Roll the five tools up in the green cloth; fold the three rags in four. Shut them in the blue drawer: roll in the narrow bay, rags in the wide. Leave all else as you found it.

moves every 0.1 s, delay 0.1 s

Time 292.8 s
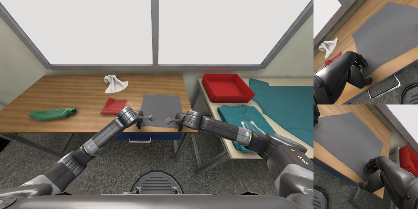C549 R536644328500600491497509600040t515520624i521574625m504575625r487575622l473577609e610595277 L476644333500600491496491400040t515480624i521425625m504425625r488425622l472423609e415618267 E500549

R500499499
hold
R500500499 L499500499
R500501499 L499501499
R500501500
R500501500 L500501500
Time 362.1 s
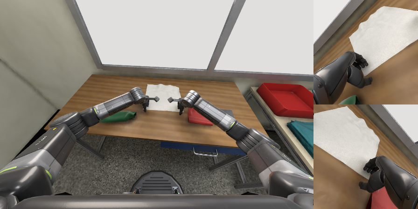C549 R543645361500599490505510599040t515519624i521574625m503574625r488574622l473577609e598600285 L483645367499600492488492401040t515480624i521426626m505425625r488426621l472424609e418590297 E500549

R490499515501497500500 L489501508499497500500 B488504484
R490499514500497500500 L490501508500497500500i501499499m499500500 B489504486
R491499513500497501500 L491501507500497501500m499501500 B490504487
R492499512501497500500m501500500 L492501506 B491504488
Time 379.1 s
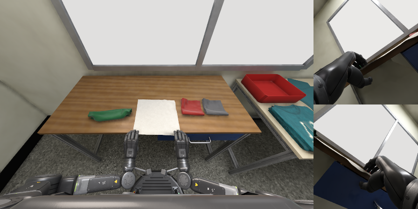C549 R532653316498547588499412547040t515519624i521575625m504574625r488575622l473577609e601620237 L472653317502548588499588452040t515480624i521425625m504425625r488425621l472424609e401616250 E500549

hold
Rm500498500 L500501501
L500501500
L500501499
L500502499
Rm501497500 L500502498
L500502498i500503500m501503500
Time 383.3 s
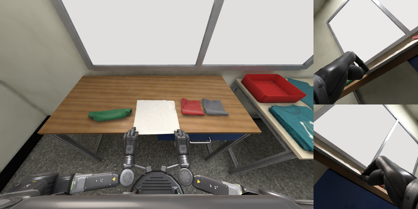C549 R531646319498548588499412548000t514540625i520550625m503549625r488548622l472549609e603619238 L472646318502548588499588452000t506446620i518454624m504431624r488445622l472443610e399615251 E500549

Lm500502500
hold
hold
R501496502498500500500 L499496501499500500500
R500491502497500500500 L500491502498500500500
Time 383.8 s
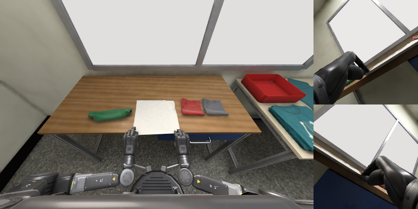C549 R531646319498548588499412548000t514540625i520550625m503549625r488548622l472549609e603619238 L472646318502548588499588452000t507446620i518456623m504430624r488445622l472443610e399614251 E500549

R500486504497500499500 L500486504496499500500
R501483507495499499500 L500482507495499500500e494493507
R501480512491500500500 L499479512491499500500
R500478516488500500500 L499478516487500501500
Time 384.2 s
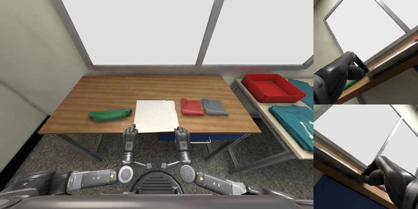C549 R531640321497554584498416554000t514540625i520550625m503549625r488548622l472549609e605618239 L472640320502553585499585447000t507446620i518457623m504430624r488445622l472443610e397613252 E500549

R500476520486500499500e504495517 L499477519486500501500
R500476521486500499500e502495522 L499477521486500500500
R500477523486500499500e499496525 L499478524486500500500
R500479525486500499500e497495528 L499479525486500500500
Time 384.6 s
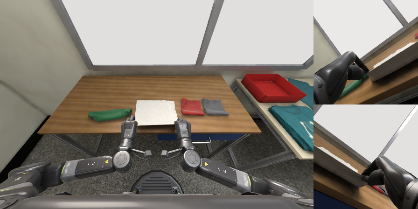C549 R531631328498570572498428570000t514540625i520550625m503550625r488547622l472549609e606616245 L472631328501569572499572431000t507446620i518457623m504430624r488445622l472443610e394608257 E500549

R500482526485500500500e495494532 L499481526485500500500
R500484527485500500500e493493535 L499483528484500501500
R500486529484500499500e491491537 L499486529484500501500
R500488530484500499500e489489538 L498488530485500500500
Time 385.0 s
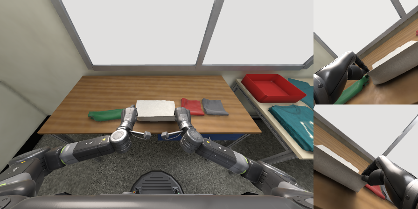C549 R531624338498583555497445583000t514540625i520550625m503550625r488547622l472549609e605613257 L472624338501584555499555416000t507446620i518457623m504430624r488445622l472443610e394603267 E500549

R500490531484500499500e488488537 L498490531485500500500
R500494531484500499500e487487535 L498493531484500500500
R500497531484501499500 L498496532484500500500
R501499531484501499500 L498499532484500500500
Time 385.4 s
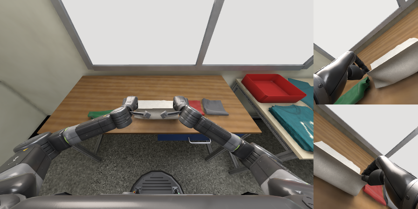C549 R530622350499594534496466594000t514540625i520550625m503550625r488547622l472549609e600609272 L471621350501594534499534406000t507446620i518457623m504430624r488445622l472443610e397596278 E500549

R501502531484500499500 L499503531484500501500
R500505530484500500500 L499505530484500501500
R500508529484501500500 L499507529484500500500t509492497
R500510529485501499500 L499508530485499500500e520487522
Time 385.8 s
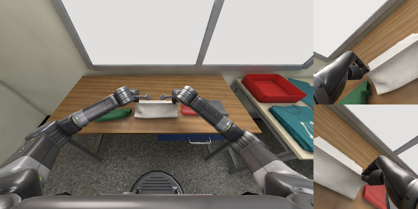C549 R530624363500600507496493600000t514540625i520550625m503550625r488547622l472549609e590602287 L471624363500600508498508400000t508445619i518459622m504432624r488445622l472443610e406590290 E500549

R500512527485500499500 L499511528485499500500
R500514526485500499500 L499514527485500500500
R500516524488501499500 L499516524488500500500
R500518522491501499500 L499518523491500500500
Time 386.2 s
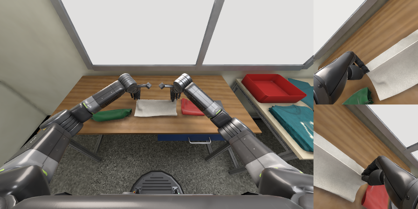C549 R530630373501599488496512599000t514540625i520550625m503550625r488547622l472549609e582597294 L471630373500599488498488401000t508445619i518459622m504432624r488445622l472443610e413587297 E500549

R500520520492500500500 L499520520492500500500
R500521518492500500500 L499520518492500501500
R501519516493500499500 L499519515493500501500
R501516512494500499500 L500515513494499500500
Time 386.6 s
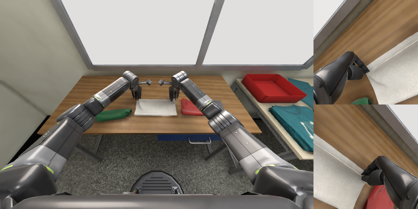C549 R529638381501597475496525597000t514540625i520550625m503550625r488547622l472549609e572592300 L471638381499597475498475403000t508445619i518459622m504432624r488445622l472443610e425585302 E500549

R500512509496501500500 L500512510496499500500
R500508505497501500500 L499507506498500500500
R501503502 L499503502
L499500500500500500500
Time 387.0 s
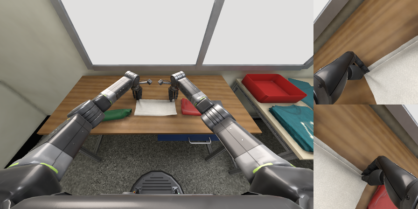C550 R529643384501595468497532595000t514540625i520550625m503550625r488547622l472549609e563587304 L470643385500595469498469405000t508445619i518459622m504432624r488445622l472443610e434583305 E500549

hold
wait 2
L500499498
R500499499t503520491i500488495m501496497r500501500l500502500 Lt509495498i501504498r500499500l500499500
Rt502506496i501501499m501505499r500508500l499507501 L500498499t507509503i502493502m500500501r500493500l500493500
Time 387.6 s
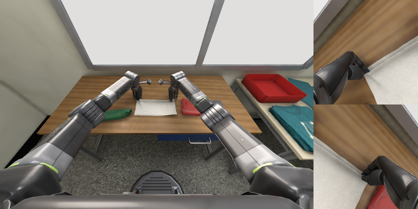C549 R529643384501595469497531595000t514540625i520550625m503550625r488547622l472549609e563587304 L470643385500595469498469405000t508445619i518459622m504432624r488445622l472443610e435583305 E500549

R500497500t501490499i501514500m501515500r500517500l499520501 L500497500t505524505i502478504m500499501r500492500l500491500
Rt501484500i501519500m500513500r500519500l500520500 Lt505525505i501475504r500488500l499488500
R500497500t501482501i500518499m500515501l501515499 L501498500t506532505i501473504r500490500l501492500
Rt500490501i500509500r500507500l501506499 L501497500t508526503i501479501l501494499
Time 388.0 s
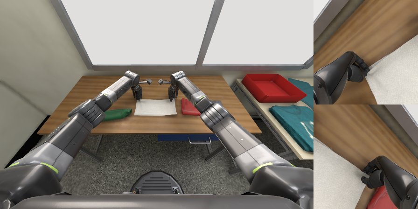C549 R529643385501595469497531595019t515530624i521565625m504563625r488565622l471568610e562586305 L470643385500595469499469405014t512464623i521440625m504431625r488435622l472432610e435582306 E500549

R500497500t500497500i500502500m500505500 L500497500t503509501i500493500
R500497500 L500497500t500499500i500499500l500499500
R500497500t500501500
R500497500 L500497500t499497500i500502500
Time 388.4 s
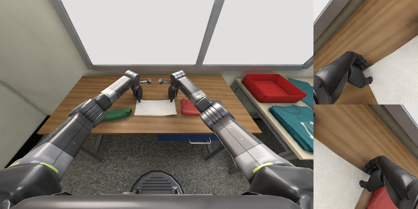C549 R529643385501595469497531595031t515524624i521570625m504569625r487569622l472572610e562586305 L470642386500595469498469405034t516479625i521429626m504431625r488430622l473428609e436582306 E500549

hold
hold
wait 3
R500498497 L500498497
R500498496
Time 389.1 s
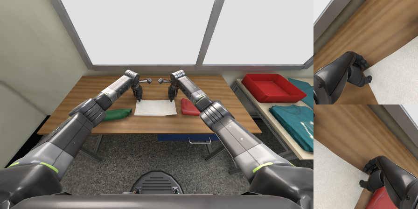C549 R529642386501595469497531595030t515524625i521569625m504569625r487569622l472572610e562585305 L470642386500595469498469405030t515476625i521431626m504431625r488430622l473428609e436582306 E500549

L500498497
hold
hold
R501498499
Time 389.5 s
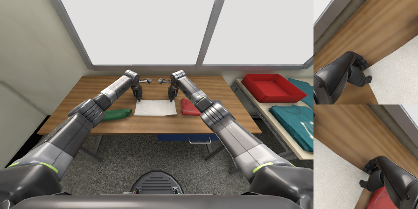C549 R529642385501595469497531595030t515524625i521569625m504569625r487569622l472572610e563586305 L470642385500595470498470405030t515476625i521431626m504431625r488430622l473428609e435582306 E500549

R500495500 L501497499
R500491502 L501496500
R500486503 L500494501
R501484503500499500500 L500493501
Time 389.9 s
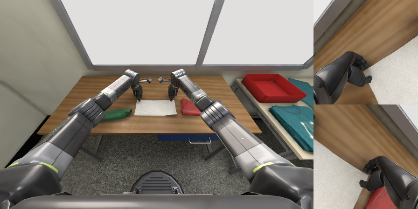C549 R529640386501595469497531595030t515524625i521569625m504569625r487569622l472572610e562585305 L470641386500595469498469405030t515476625i521431626m504431625r488430622l473428609e435582306 E500549

R501486500501495500500 L500491501
R502488496502490501500 L501490502
R502492494502486502500 L501489502
R502495494501484502500 L502489500
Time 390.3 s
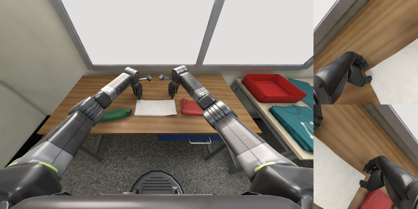C550 R530635386503596471487529595030t515524625i521569625m504569625r487569622l472572609e564584306 L471638387500595469498469405030t515476625i521431626m504431625r488430622l473428609e436580307 E500549

R501497494501484502500 L503490498501499501500
R502497493502484502500 L503492495503499501500
R502497492502484502500 L504494493504498500500
R501497492502484502500e511501498 L506495491504498500500
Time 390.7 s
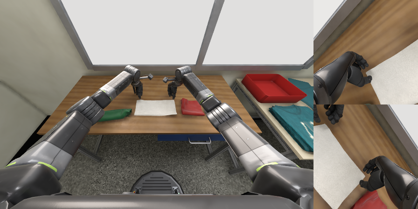C550 R531634384508596474464527589030t515524625i521569625m504569625r487569622l472572610e568586304 L472634386499596472500472404030t515476625i521431626m504431625r488430622l473428609e435579307 E500549

R501497492502485502500 L506496491504498500500
R502497493502485502500 L506498490504498500500
R502498492501484503500 L506498491504498500500e492503497
R502498492501484502500 L506498490504498500500
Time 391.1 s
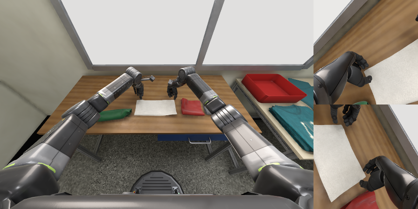C549 R531633381510597479443523579030t515524625i521569625m504569625r487569622l472572609e573587303 L474633383500598478503478402030t515476625i521431626m504431625r488430622l473428609e430582305 E500549

R502497492502484502500 L506497491504498500500
R502497492502484502500 L506498490503498500500
R502498491502484502500 L506498490503499500500
R502498492502484502500 L506498490504498501500
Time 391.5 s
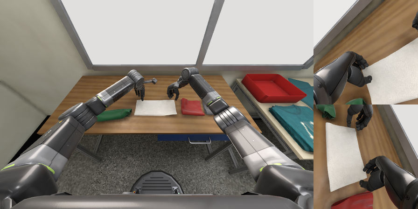C549 R532632378512598485423519561030t515524625i521569625m504569625r487569622l472572609e577588301 L478633379501599484506484401030t515476625i521431626m504431625r488430622l473428609e426585303 E500549

R502498492502484502500 L506498491504498501500
R502497491501484502500 L506497491504498500500
R502497491501484502500 L506498491504498500500
R502497492502484502500 L506498491504498500500
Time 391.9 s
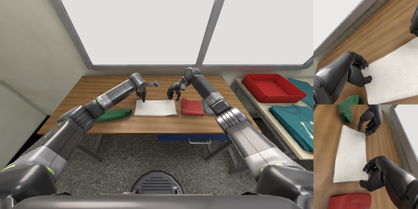C549 R533632375512599490410515542030t515524625i521569625m504569625r487569622l472572609e578588301 L480632376500600491509491401030t515476625i521431626m504431625r488430622l473428609e424587301 E500549

R502498492502484502500 L506498491503498500500
R502498492502484502500 L505498490503498500500
R502497492501485502500 L506498490504499501500
R502497492501485502500 L506498491504499501500
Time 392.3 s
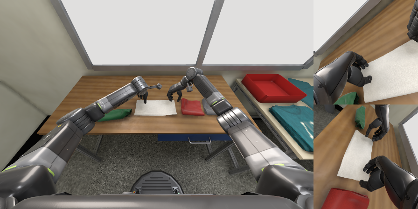C549 R534631372511599496403511520030t515524625i521569625m504569625r487569622l472572609e579588301 L483632373500600496512496401030t515476625i521431626m504431625r488430622l473428609e424589300 E500549

R502498493502486502500 L505498492503498500500
R502498494501489501500 L504498493502498500500
R501498495501492501500 L503498495502499500500
R500498496501494501500 L502499496
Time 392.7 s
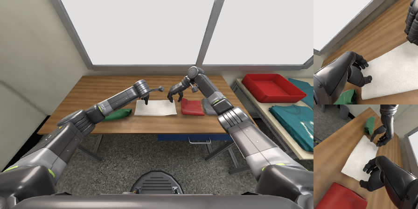C549 R535631371509600499400509504030t515524625i521569625m504569625r487569622l472572609e579588301 L484632370500600500514500401030t515476625i521431626m504431625r488430622l473428609e424590299 E500549

R500499497500496500500 L501499497501500500500
hold
R499499499500500500500
hold
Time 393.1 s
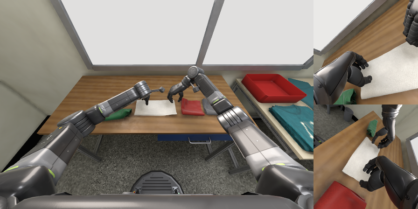C549 R535631370509600500400509499030t515524625i521569625m504569625r487569622l472572609e579587301 L485631370500600501514501401030t515476625i521431626m504431625r488430622l473428609e424591299 E500549

Rt500497500i500503500m500503500r500503500l500503500 Lt500502500i500498500m500497501r500498500l500497500
R500500499t500495500i500505500m500505500r500506500l500505500 L499500499t500508500i500492500m500492501r500492500l500492500
R500502499 L499502499t500513500i500487500m500487500r500487500l500489500
R500504499 L499504499t500517500i500483500m500484500r500486500l500487500
R500505499 L500506499t500518500i500483500m500483500r500483500l500487498
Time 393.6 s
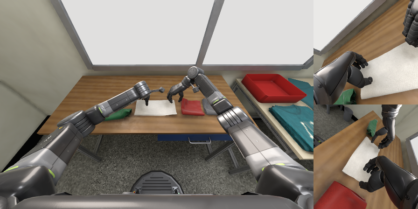C549 R535631370508600500400508500038t515520625i521574625m504574625r487574622l472576610e579588301 L485632370500600501514501401045t515483625i521423626m504423626r487422622l473421610e423591299 E500549

R499507499 L500507500m500488500l501491498
R499508499500501500500 L500508500l500494498
R500509498 L500508499e500500500
R500508499 L499509499l500497499
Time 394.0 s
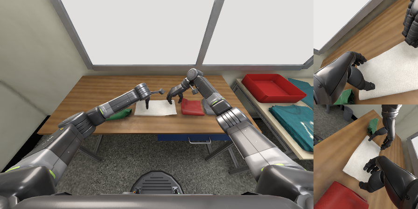C549 R535635370508600500400508500040t515519625i521574625m504574625r487575622l472577610e578589301 L485635370500600501514501401079t515500625i521407626m504406626r487406622l473407608e424592298 E500549

R500509499 L499508500
R499509499 L500509499
R499509498 L500509499500501500500
R499508499 L499509499
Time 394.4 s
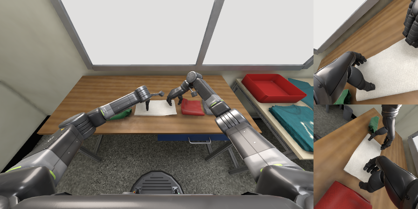C549 R535639370508600500400508501040t515519625i521574625m504574625r487575622l472577610e578590300 L485640370500600501514501401080t515501625i521406626m504406626r487406622l473404607e424593298 E500549

R500508499500501500500 L499508500
R500506499 L500506500
R500504499 L500504499
R500502499 L500502499
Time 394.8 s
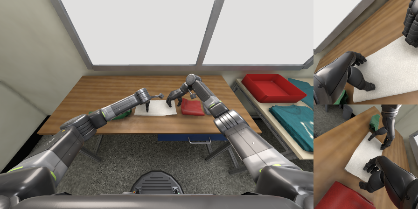C549 R535643370508600500400508501040t515519625i521574625m504574625r487575622l472577610e577591300 L485644370499600500513501401080t515501625i521406626m504406626r487406622l473404607e425594297 E500549

L499501499
hold
L500499499
R500499499
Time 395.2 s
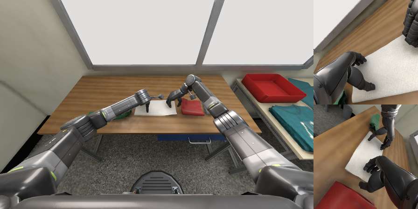C549 R535644370508600500400508501040t515519625i521574625m504574625r487575622l472577610e576591300 L485645370500600501513501401080t515501625i521406626m504406626r487406622l473404607e425595297 E500549

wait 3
R500500499 L500500499
R500501499 L500501499
L499501499
R500500499 L499501499
